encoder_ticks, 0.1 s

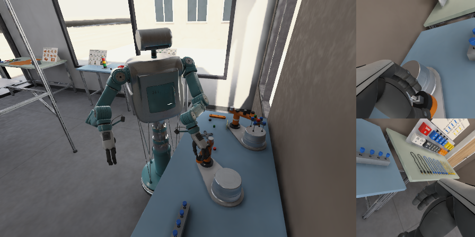R joints 14 41 6 119 32 -92 24, 450 -395 253, 0 0 -100, 98 -20 0, 59, tips 15 10 124, 21 84 125, 4 84 126. L joints 52 -1 -52 71 3 -85 63, 577 24 175, 2 0 -100, -97 -25 -1, 35, tips 14 -20 124, 22 -70 125, 4 -70 125. Torso joints 400. Base. Camera 1155 -378 852, -77 37 -53, 45 89 -3
2205,2516,2116,3406,2416,1005,2322,59,15,10,124,21,84,125,4,84,126,2637,2041,1451,2852,2083,1083,2764,35,14,-20,124,22,-70,125,4,-70,125,400,0,0,2048

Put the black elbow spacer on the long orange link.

2205,2516,2116,3406,2416,1005,2322,59,15,9,124,21,83,125,4,84,126,2657,2042,1467,2887,2094,1036,2748,44,14,-15,124,22,-77,125,4,-76,125,400,0,0,2048
